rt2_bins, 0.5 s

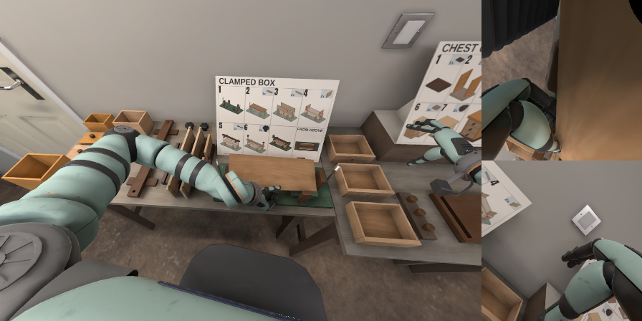R 490 -361 218, 57 8 -82, 81 11 58, 81, tips 13 -10 103, 18 89 104, 3 90 105. L 370 -31 52, 80 -48 -36, 57 38 73, 0, tips -12 -28 100, 17 -34 101, 4 -38 102. Base. Head 12 48. Camera 123 16 549, 57 14 -81, 21 -98 -2

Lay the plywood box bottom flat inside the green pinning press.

0 129 128 127 128 128 128 0 128 128 128 128 128 128 128 128 128 125 121 130 157 95 142 146 131 149 132 128 114 129 128 116 128 128 128 128 128 128
